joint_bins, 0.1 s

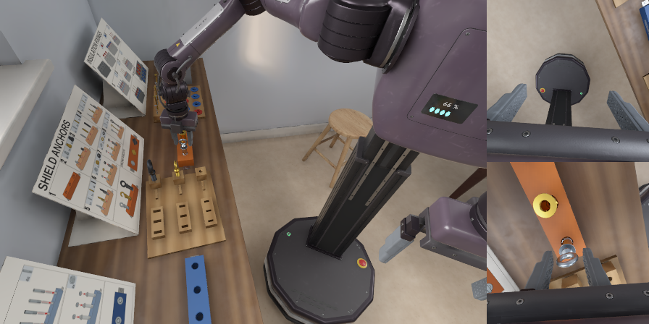R joints 90 126 -127 85 -53 2 32, 60 -649 95, 0 0 -100, -31 95 0, 40. L joints 152 -1 -131 115 -27 42 -153, 375 -19 385, 0 0 -100, 0 -100 0, 110. Torso joints 824. Base. Camera 593 -226 730, -63 -22 -75, -39 92 5

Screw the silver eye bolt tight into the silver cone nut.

115 123 128 130 139 134 90 92 128 128 128 128 128 128 128 255 129 128 128 128
